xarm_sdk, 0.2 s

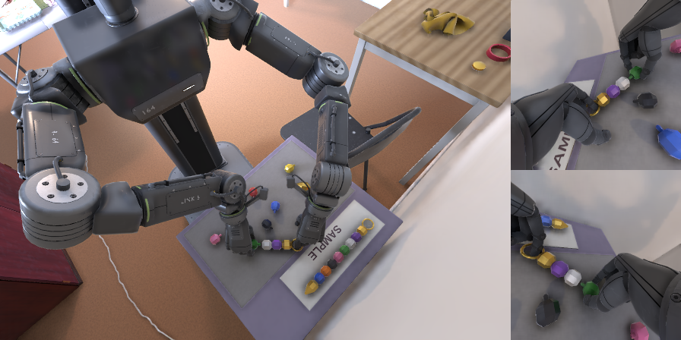R 513 -34 18, 10 14 -98, 82 -58 0, 11, tips 13 21 104, 13 53 105, 5 37 54, -8 34 49, -18 33 44. L 558 79 18, -21 -13 -97, -71 71 6, 27, tips 13 -12 105, 12 -66 106, 5 -37 62, -9 -34 55, -18 -33 50. Base. Camera 660 -50 711, -42 19 -89, 57 82 -9
right.set_servo_cartesian([512.8, -33.9, 18.3, 180.0, -9.9, 54.8])
right.set_gripper_position(115)
right.move_thumb(13.1, 21.2, 104.1)
right.move_index(12.8, 52.7, 105.3)
right.move_middle(5.4, 36.8, 53.6)
right.move_ring(-8.1, 33.8, 48.7)
right.move_little(-17.8, 33.1, 44.1)
left.set_servo_cartesian([557.9, 79.2, 18.0, 176.7, -14.0, -134.2])
left.set_gripper_position(280)
left.move_thumb(12.7, -12.4, 104.5)
left.move_index(12.4, -66.5, 105.6)
left.move_middle(5.3, -36.5, 62.3)
left.move_ring(-8.8, -34.1, 55.3)
left.move_little(-18.1, -32.8, 50.0)
base.move(0.0, 0.0, 0.0)

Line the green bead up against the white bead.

right.set_servo_cartesian([514.8, -33.5, 17.7, 180.0, -9.9, 54.3])
right.set_gripper_position(0)
right.move_thumb(14.4, 34.5, 100.6)
right.move_index(14.8, 38.9, 100.6)
right.move_middle(5.4, 37.8, 52.6)
right.move_ring(-8.1, 34.8, 47.7)
right.move_little(-17.8, 34.1, 43.1)
left.set_servo_cartesian([557.9, 79.3, 18.0, 176.7, -14.0, -134.2])
left.set_gripper_position(283)
left.move_thumb(12.8, -12.4, 104.5)
left.move_middle(5.3, -36.5, 62.4)
left.move_ring(-8.9, -34.6, 55.2)
left.move_little(-17.7, -32.8, 49.6)
base.move(-0.1, -0.3, 0.0)
